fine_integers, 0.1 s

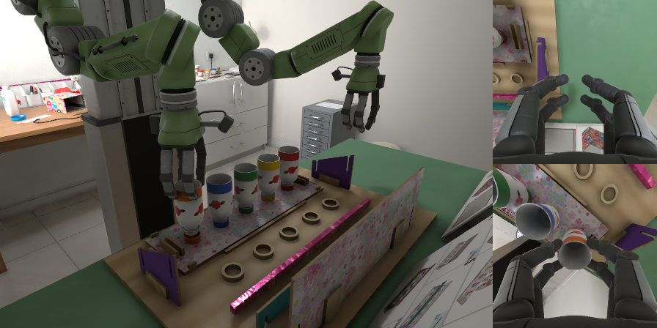R 384 -167 976, 0 1 -100, 62 -78 0, 34, tips 19 -25 146, 18 25 146, -18 25 146, -18 -25 146. L 466 339 999, 0 0 -100, 0 100 0, 19, tips 18 18 146, 18 -17 146, -18 -18 146, -18 17 146. Base. Camera 841 -478 1257, -64 66 -40, 72 70 -1
38366,-16656,97554,-29630,-10304,-58,3411,1866,-2533,14592,1842,2478,14576,-1842,2488,14575,-1842,-2509,14597,46572,33896,99910,63,31390,-22,1932,1842,1787,14648,1842,-1744,14633,-1842,-1764,14633,-1842,1747,14632,0,0,0

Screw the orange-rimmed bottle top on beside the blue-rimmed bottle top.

38475,-16616,96705,-29635,-10300,-59,1941,1866,-2233,14592,1842,1878,14476,-1842,1889,14475,-1842,-1809,14497,46594,33894,99896,65,31396,-37,1947,1842,1813,14591,1842,-1779,14644,-1842,-1789,14620,-1842,1781,14643,-3,9,-1
